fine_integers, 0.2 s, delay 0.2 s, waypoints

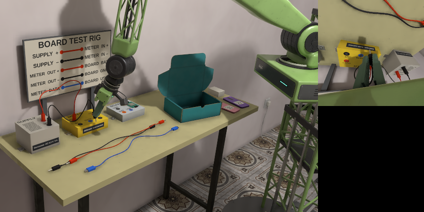R 878 4 892, 38 -12 -92, 36 93 2, 10. Base. Camera 879 1272 1502, -18 -90 -40, -98 16 8
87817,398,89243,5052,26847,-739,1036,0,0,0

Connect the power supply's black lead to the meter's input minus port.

92615,-738,87958,6465,24495,-1855,123,-19,-11,4
